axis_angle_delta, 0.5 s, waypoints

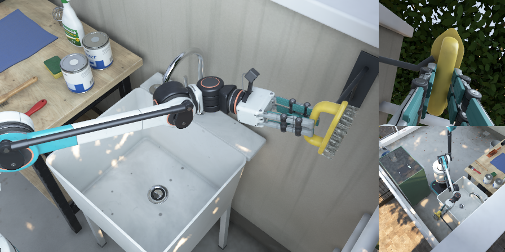R 759 -600 1331, 15 -97 20, -99 -16 0, 25. Camera 184 -742 1993, 47 40 -79, 65 -76 0

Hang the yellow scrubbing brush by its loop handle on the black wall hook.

position: 5.3 -0.1 -1.5; rotation: -0.50 -0.10 0.86 0.2; gripper: 0.0
